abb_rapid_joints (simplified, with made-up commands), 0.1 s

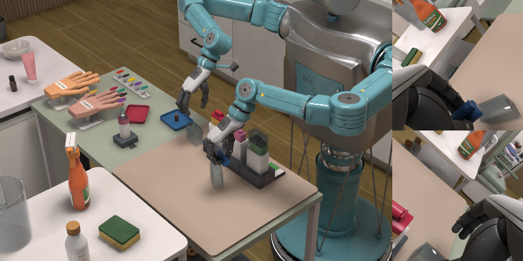R joints 119 61 -107 136 56 -77 85, 477 -228 144, 0 1 -100, 100 -8 0, 45, tips 15 17 124, 21 77 125, 4 77 125. L joints 106 17 -94 95 61 -75 70, 568 6 128, -7 5 -100, -97 21 8, 17, tips 15 -30 124, 20 -61 125, 4 -62 125. Torso joints 201. Base. Camera 1556 1146 1279, -51 -64 -57, -77 63 -3
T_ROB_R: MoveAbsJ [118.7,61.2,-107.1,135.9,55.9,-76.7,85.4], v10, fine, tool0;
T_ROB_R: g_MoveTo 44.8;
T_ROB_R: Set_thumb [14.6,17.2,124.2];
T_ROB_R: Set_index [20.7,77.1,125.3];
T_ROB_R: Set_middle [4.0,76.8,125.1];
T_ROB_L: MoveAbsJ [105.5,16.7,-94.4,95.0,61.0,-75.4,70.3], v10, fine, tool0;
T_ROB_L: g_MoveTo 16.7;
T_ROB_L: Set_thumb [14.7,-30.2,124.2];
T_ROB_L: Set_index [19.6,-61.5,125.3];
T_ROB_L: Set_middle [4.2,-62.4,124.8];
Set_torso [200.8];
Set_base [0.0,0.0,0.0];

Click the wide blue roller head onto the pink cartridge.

T_ROB_R: MoveAbsJ [114.4,61.5,-110.5,135.4,48.4,-74.3,88.1], v300, fine, tool0;
T_ROB_R: g_MoveTo 45.0;
T_ROB_R: Set_thumb [14.7,17.0,124.2];
T_ROB_R: Set_index [20.7,77.2,125.2];
T_ROB_R: Set_middle [4.1,76.4,125.0];
T_ROB_L: MoveAbsJ [109.6,12.3,-92.6,99.4,65.7,-84.8,81.1], v400, fine, tool0;
T_ROB_L: g_MoveTo 2.0;
T_ROB_L: Set_thumb [17.1,-55.5,114.5];
T_ROB_L: Set_index [20.1,-44.8,118.8];
T_ROB_L: Set_middle [4.5,-54.8,121.8];
Set_torso [199.6];
Set_base [-0.1,0.2,0.0];
